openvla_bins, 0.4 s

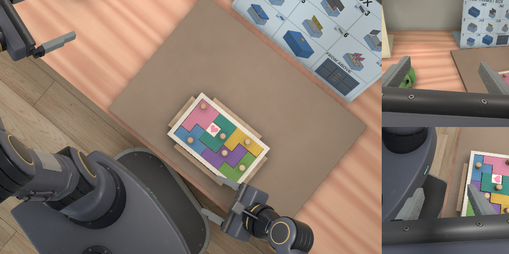R 54 155 1202, -62 -25 74, 42 -91 4, 69. L -280 -235 1110, 79 -44 42, 54 83 -14, 110. Camera 1384, 1 -6 -100

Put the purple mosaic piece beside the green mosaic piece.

124 139 127 128 128 128 161 128 128 128 128 128 128 255
